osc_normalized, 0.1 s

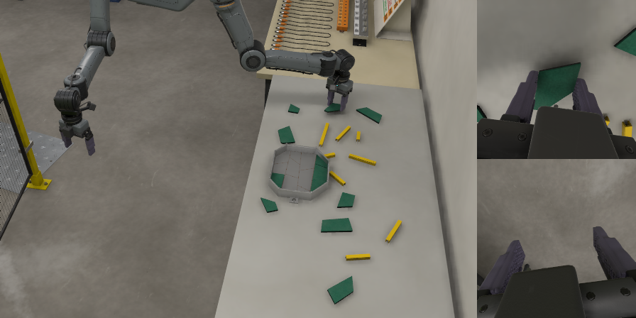R 491 -101 59, 0 0 -100, 0 -100 0, 94. L -203 659 34, 0 0 -100, 24 97 0, 49. Base. Camera 1589 1041 1301, -68 -31 -66, -42 91 1

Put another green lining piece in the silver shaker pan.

[0.000, 0.000, 0.000, 0.000, 0.000, 0.000, -1.00, 0.134, -0.025, 0.077, 0.003, 0.002, -0.239, 0.18, 0.000, 0.000, 0.000]
